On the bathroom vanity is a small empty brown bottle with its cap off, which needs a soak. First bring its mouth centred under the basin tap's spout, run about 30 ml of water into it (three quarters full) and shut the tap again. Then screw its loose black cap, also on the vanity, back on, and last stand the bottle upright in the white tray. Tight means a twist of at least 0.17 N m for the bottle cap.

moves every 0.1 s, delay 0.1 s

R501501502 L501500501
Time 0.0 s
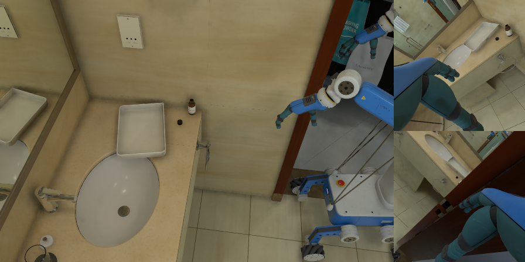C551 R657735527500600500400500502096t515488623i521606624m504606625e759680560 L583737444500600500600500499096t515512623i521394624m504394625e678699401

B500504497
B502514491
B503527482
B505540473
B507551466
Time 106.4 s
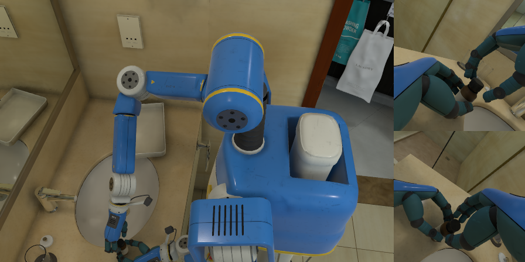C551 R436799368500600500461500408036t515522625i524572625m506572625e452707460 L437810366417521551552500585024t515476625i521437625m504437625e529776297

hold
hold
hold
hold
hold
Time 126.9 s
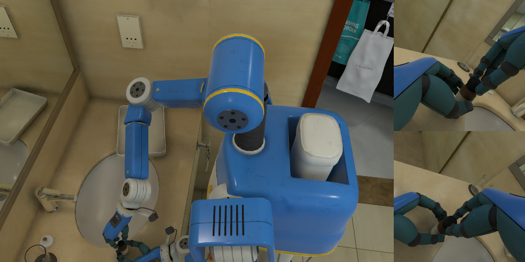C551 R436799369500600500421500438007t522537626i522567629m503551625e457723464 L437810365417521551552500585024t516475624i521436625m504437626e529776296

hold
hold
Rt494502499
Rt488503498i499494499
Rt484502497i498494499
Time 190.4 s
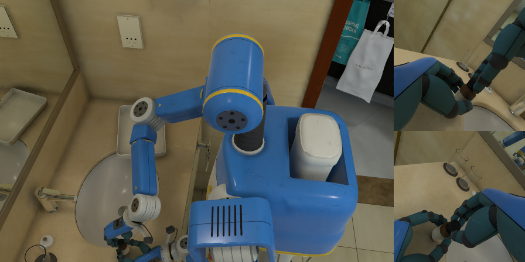C551 R437799367500600500401500489013t510532623i524561625m507560624e460737453 L438809366417521552553500585024t515474624i522435626m505434626e532776297

hold
Rt514524491m499490495
Rt514523492i496486495 Li498518493m500512496
hold
Rt514522492m499490496
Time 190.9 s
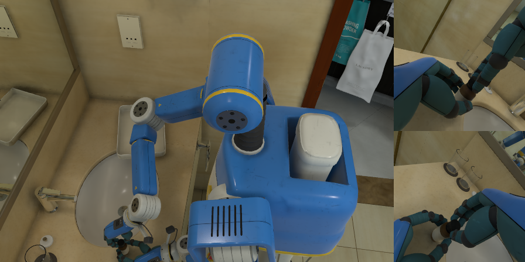C551 R437799367500600500401500489014t511532624i524561626m507560624e460737453 L438809366417521552553500585024t515474624i521435626m504434626e532776297

hold
hold
Rt514522492m499491496
Rt514522492
hold
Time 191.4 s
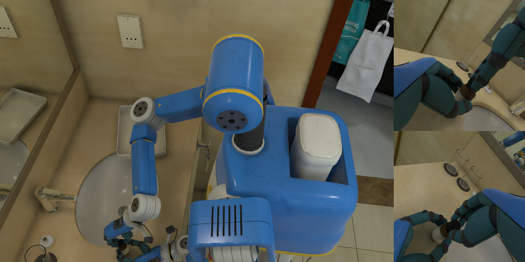C551 R437799367500600500401500489015t513531624i524561626m506560625e460737453 L438809366417521552553500585024t515474624i520435625m504434626e532776297

hold
hold
hold
hold
hold
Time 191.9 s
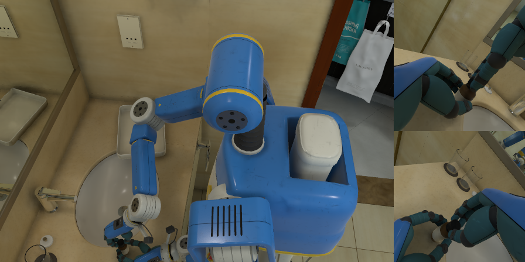C551 R437799367500600500401500489015t514531624i524561626m506560625e460737453 L438809366417521552553500585024t515474624i520435625m504434626e532776297

hold
R501498501500493500500t507512497i499492498m500495498
R501498501500486500500t499500500i500499500m500499500
R501498501500483500500t500498500i500502500m500502500
R501499501500484500500t500496500i499504500m500505500
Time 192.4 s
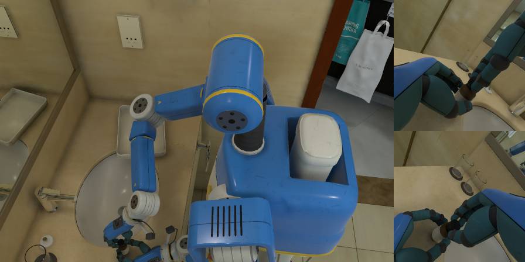C551 R437799367500600500402500479016t514530624i524562626m506560625e460735456 L438809366417521552553500585024t515474624i520435625m504434626e532776297

R501499501500490500500t502491500i500511499m500511500
R501497501t502484499i500518498m500516500
R501491501497500500500t501489500i500513499e499494505
R501486501494502498500i500506500m500507500
R500487503489503496500
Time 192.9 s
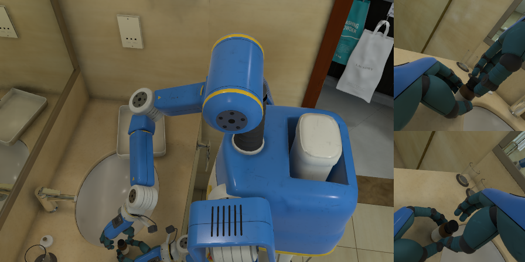C551 R437797367500600498407500464047t515516624i524579625m506577625e459732460 L438809366417521552553500585024t515474624i520435625m504435626e532776298

R500493505485503495500t500501500
R500495505483503495500i500499500
R500496504483503495500
R500497505483504495500
R500498505483504495500
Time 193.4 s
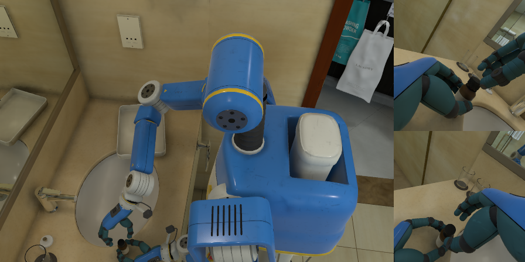C551 R436793368509595471405499470047t515516624i524578625m506578625e465735471 L438809366417521552553500585024t515474624i520435625m504435626e532776298

R500499506483503495500e520510522
R500500506482503495500e520509520
R500501507482502496500
R500502507482502496500
R500502507483502496500
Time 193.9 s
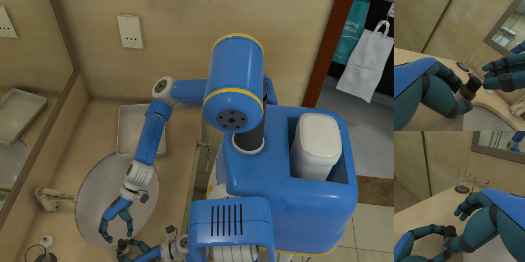C551 R436793370515580442403499475047t515516624i524578625m506578625e476740482 L438809366417521552553500585024t515474624i520435625m504435626e532776298

R499502507484502496500
R499503508483502496500
R500503508483502497500
R500503509484502497500
R500503508485502497500
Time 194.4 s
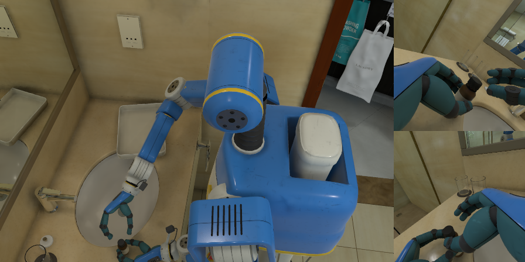C551 R436795373517558420402499478047t515516624i524578625m506578625e487747488 L438809366417521552553500585024t515474624i520435625m504435626e532776298

R500502505487502497500
R500501503491501498500
R500500501495500499500
hold
hold
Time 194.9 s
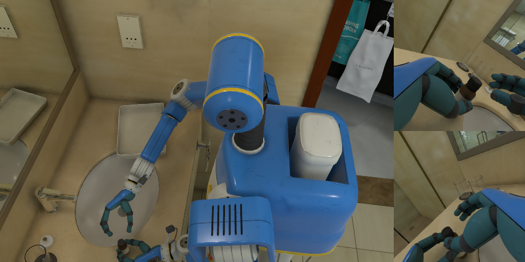C551 R435795375518542411402500480047t515516624i524578625m506578625e492750489 L438809366417521552553500585024t515474624i520435625m504435626e532776298

hold
hold
hold
Rt500497501i499504501m500496499
Rt500488502i497513502m499483489
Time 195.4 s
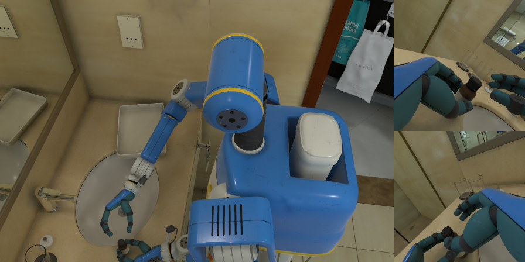C551 R435795375518543411402500480047t515516624i524578625m506578625e491750489 L438809366417521552553500585024t515474624i520435625m504435626e532776298

Rt500479500i495522500m499470471
Rt500476498i494522497m500471456
Ri494515496m501485464
Ri496507498m501495479
Rm500499492
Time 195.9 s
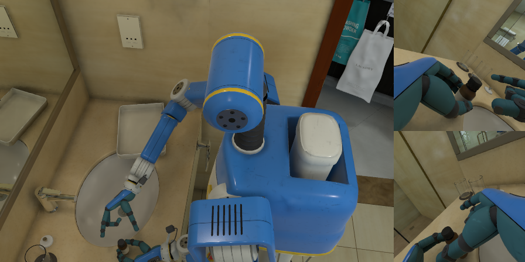C551 R435795375518543411402500480070t515490624i517604624m506544580e491750489 L438809366417521552553500585024t515474624i520435625m504435626e532776298

hold
Rm500500498
Rt501509501i500494502
R502501497500501500500t501515501i500489502
R503503494500503500500t501514501i500488501
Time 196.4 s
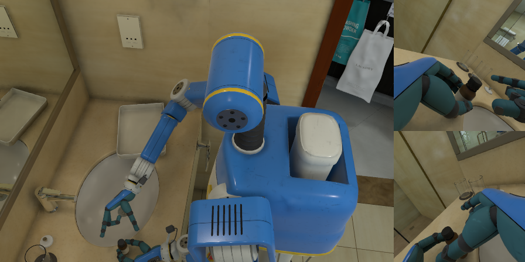C551 R435795375518543411402500480065t515493624i515603625m506544574e491750489 L438809366417521552553500585024t515474624i520435625m504435626e532776298

R504505491500504500500t500511500i500489500
R504506490500504500500t500512500i500490500
R504506489500503500500t500513500i500489500
R504506490500503500500t500512500i500489500
R502504493500503500500t500510500i500490500
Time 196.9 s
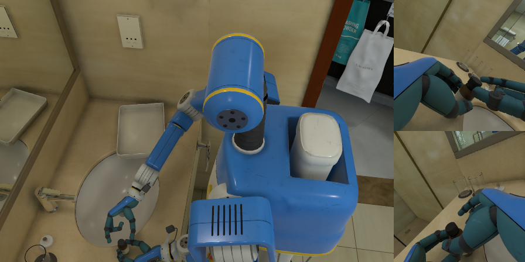C551 R436799370513542410401500486036t516513625i515584626m506544574e498758485 L438809366417521552553500585024t515474624i520435625m504435626e532776298

R502503494500503500500t500498500i500499500
Rt500506499i500492499m500500499
Rt500502500i500495500m500499500
Rm500499500
Rt500509499i500491499m500500499
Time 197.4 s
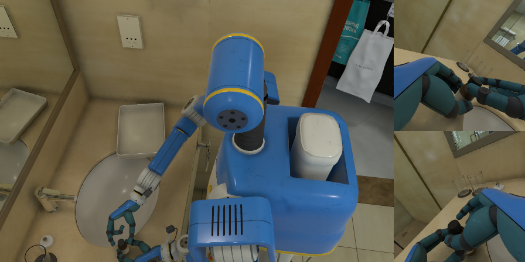C551 R437800368510543410401500489023t516521624i516573625m506543574e501763481 L438809366417521552553500585024t515474624i520435625m504435626e532776298

Rt499500500i500499500m500501500
hold
Rt500496500m500500501
hold
hold
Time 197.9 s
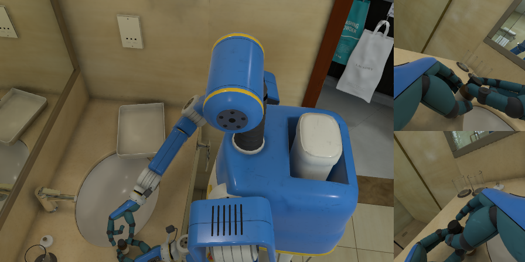C551 R437800368510543410401500489022t515521624i516572626m506544574e502763481 L438809366417521552553500585024t515474624i520435625m504435626e532776298

hold
hold
Rt500512500i500488500
hold
Rt500511500i500489499
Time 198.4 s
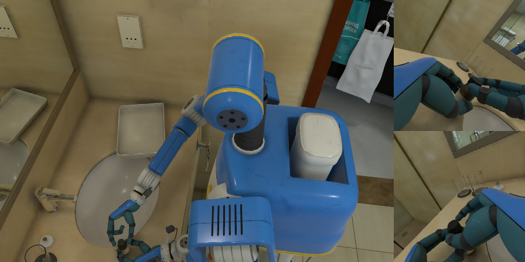C551 R437800368510543410401500489015t515526624i515567626m506543574e501763481 L438809366417521552553500585024t515474624i520435625m504435626e532776298

Rt500499500i500497499
Rt501512496i502484495m500500499
Rt503526490i505472488m500500497
Rt504537483i507464481
Rm500500497
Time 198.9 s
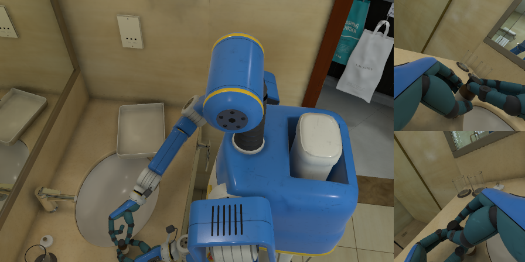C551 R437800368510543410401500489008t515530624i515561625m506543572e501763481 L438809366417521552553500585024t515474624i520435625m504435626e532776298

Rt504536483i507464481m500500497
Ri507465481m500500497
Rt504534484i506466482m500500497
Rt504532486i506468484m500500497
Rt504530487i506469485m500500497
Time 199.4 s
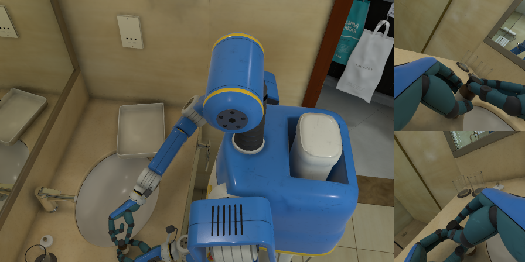C551 R437800368510543410401500489007t515531624i516561625m506544568e502763481 L438809366417521551553500585024t516474624i520435625m504435626e532776298

Rt503528488i505471486m500500497 Lt502470490i500518494
Rt503527489i505472487m500500497
R502499499t503526490i505473488
Rm500501498
Ri504474489
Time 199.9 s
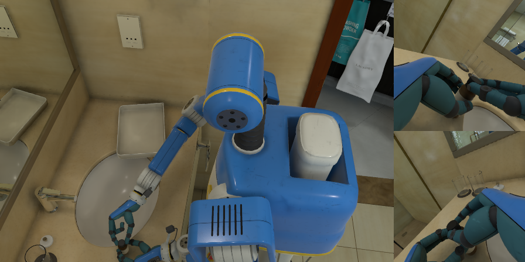C551 R437800368510543410401500489007t515530624i516561625m506544564e502763481 L438809366417521552553500585024t516474624i520435625m504435626e532776298

hold
hold
hold
R500498499t504526490i502472488
hold
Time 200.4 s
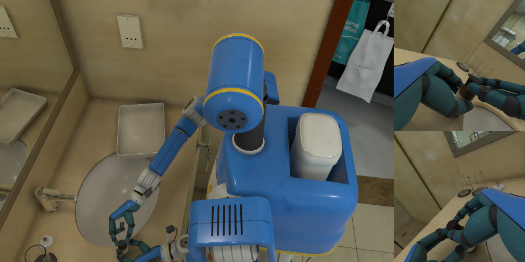C551 R437800368510543410401500490008t515531624i519562626m506545563e502763481 L438809366417521551553500585024t516474625i520435625m504435626e532776298

hold
hold
Rt504525491i505474489
Rt504524491
Ri505475489
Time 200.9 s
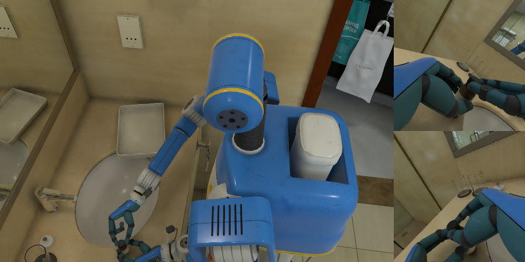C551 R437800368510543410401500489008t515530624i515562626m506545563e502763481 L438809366417521552553500585024t516474625i520435625m504435626e532776298

Ri504476490
hold
Ri505475489
hold
hold
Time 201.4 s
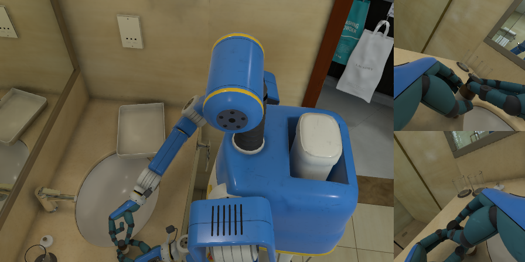C551 R437800368510543410401500489008t516530624i515562625m506545563e502763481 L438809366417521552553500585024t516474625i520435625m504435626e532776298

hold
Rt503526490i505474489
hold
hold
hold
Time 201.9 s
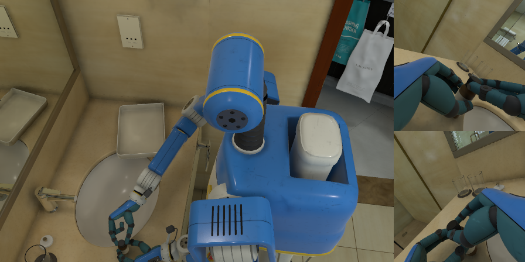C551 R437800368510543410401500489008t515530624i515562625m506545563e502763481 L438809366417521552553500585024t516474625i520435625m504435626e532776298

hold
R503499499499506501500
R504499499499511501500 Lt501470489
R505499499499514501500
R504499499499514501500
